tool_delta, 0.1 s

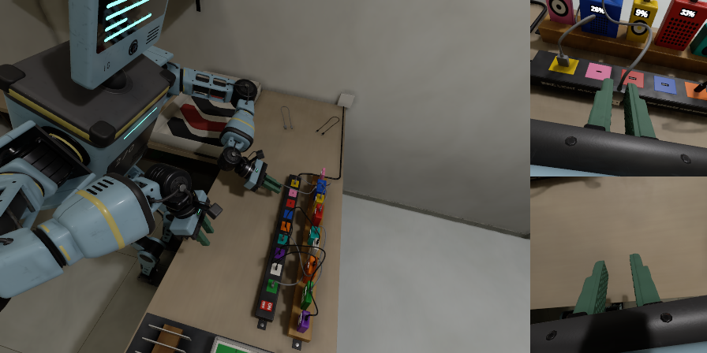R -99 596 323, 31 95 -5, -14 0 -99, 26. L 111 697 587, 87 45 -18, -23 4 -97, 14. Base. Camera 767, 7 73 68, 100 -9 0

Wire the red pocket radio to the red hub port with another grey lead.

R500500501500500500500 L511516525505496508486 B500500500
